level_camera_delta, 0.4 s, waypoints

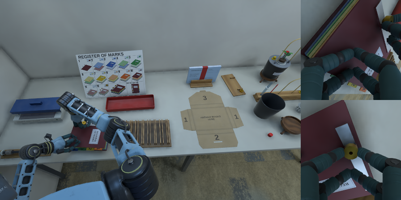R -406 838 443, 7 100 -4, 41 0 91, 15, tips 19 -15 130, 19 16 130, -19 5 126, -19 -5 126. L -446 854 341, 48 73 49, 51 -69 52, 0, tips 19 9 131, 19 -3 126, -19 -2 126, -19 10 131. Base. Camera 909, -3 81 58, 100 3 0

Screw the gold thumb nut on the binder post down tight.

R483500491500628500485t500518491i500470482m500481487r500518488 L501506500500500499500t500498499i500495503m500495502r500497498 B500500500
